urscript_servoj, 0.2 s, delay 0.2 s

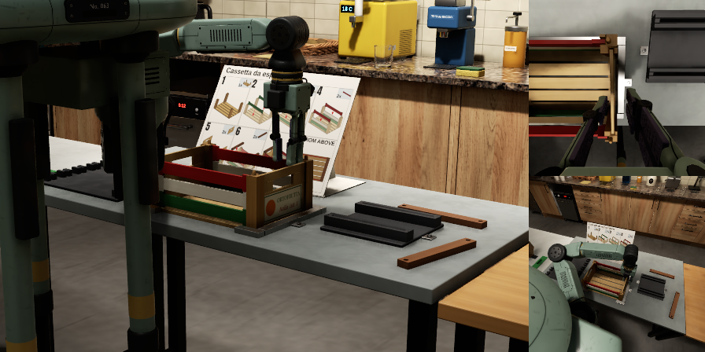R joints -51 112 68 126 60 94 -81, 550 -109 140, 1 0 -100, 1 -100 0, 30. Torso joints 590. Base. Camera -872 -1167 522, 77 60 -24, 62 -79 1
servoj([-0.8973, 1.9543, 1.1889, 2.2023, 1.0449, 1.6323, -1.4082])
rq_move(191)
set_torso([0.590])
set_base([0.000, 0.000, 0.0000])

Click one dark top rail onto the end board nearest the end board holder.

servoj([-0.5989, 1.9581, 1.2114, 2.0559, 1.0637, 1.6864, -1.5142])
rq_move(136)
set_base([0.000, 0.000, -0.0001])
